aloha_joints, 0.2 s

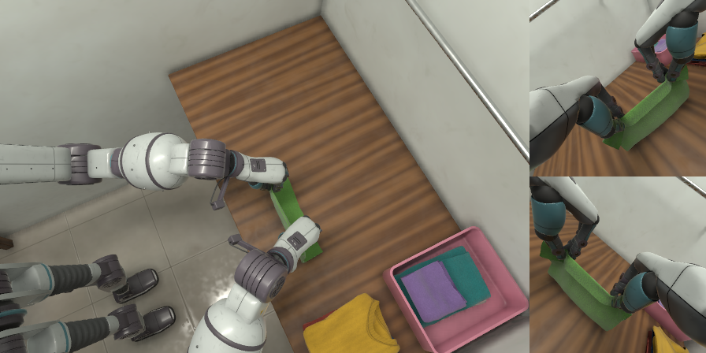R joints 33 29 -25 114 21 -72 20, 683 -142 164, 15 4 -99, 96 25 15, 0, tips 21 47 154, 32 66 156, 6 66 155. L joints 34 13 -29 112 8 -78 19, 681 19 165, 15 -4 -99, -95 26 -15, 0, tips 22 -46 154, 32 -65 156, 6 -63 154. Torso joints 535. Base. Camera 527 -260 1148, 14 30 -94, 90 -43 0
[0.598, 0.231, -0.499, 1.948, 0.146, -1.365, 0.329, 0.00, 0.022, -0.046, 0.154, 0.032, -0.065, 0.156, 0.006, -0.063, 0.154, 0.581, 0.500, -0.441, 1.986, 0.374, -1.258, 0.356, 0.00, 0.021, 0.047, 0.154, 0.032, 0.066, 0.156, 0.006, 0.066, 0.155, 0.535, 0.000, 0.000, 0.000]

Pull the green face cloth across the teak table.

[0.577, 0.235, -0.502, 1.959, 0.151, -1.390, 0.333, 0.00, 0.026, -0.080, 0.139, 0.028, -0.041, 0.145, 0.006, -0.053, 0.149, 0.561, 0.504, -0.447, 1.998, 0.373, -1.279, 0.363, 0.00, 0.025, 0.082, 0.138, 0.029, 0.041, 0.145, 0.006, 0.054, 0.149, 0.535, 0.000, 0.000, 0.000]
